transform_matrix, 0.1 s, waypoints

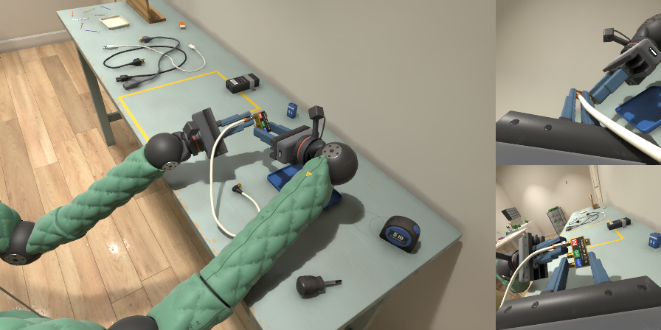R 918 34 123, -30 93 -19, 95 29 -10, 37. L 880 60 146, 97 -3 23, 14 -71 -69, 10. Camera 602 -549 631, 31 66 -69, 92 -39 4
right matrix: 0.042 0.953 -0.301 0.918 0.210 0.286 0.935 0.034 0.977 -0.103 -0.188 0.123; gripper: 0.037
left matrix: -0.181 0.138 0.974 0.880 -0.702 -0.711 -0.030 0.060 0.689 -0.689 0.226 0.146; gripper: 0.010

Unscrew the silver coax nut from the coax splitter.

right matrix: 0.042 0.951 -0.308 0.918 0.212 0.293 0.932 0.034 0.976 -0.104 -0.189 0.123; gripper: 0.000
left matrix: -0.177 0.139 0.974 0.879 -0.705 -0.709 -0.027 0.060 0.687 -0.691 0.224 0.145; gripper: 0.017
